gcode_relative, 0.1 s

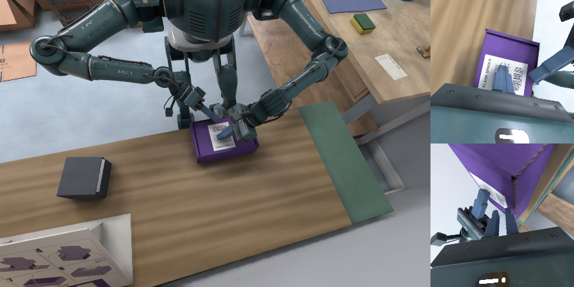R 419 -67 867, 58 67 -46, -62 0 -78, 14. L 489 -62 858, -1 -62 -79, -100 1 0, 0. Base. Camera 742 -195 1463, -35 16 -92, 25 97 8

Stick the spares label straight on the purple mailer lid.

T1 G91 G1 X-1.1 Y-17.8 Z6.6 A-0.4 B1.3 C0.0 S14.3
T2 G91 G1 X-0.1 Y0.0 Z0.0 A0.1 B-0.4 C0.0 S18.0
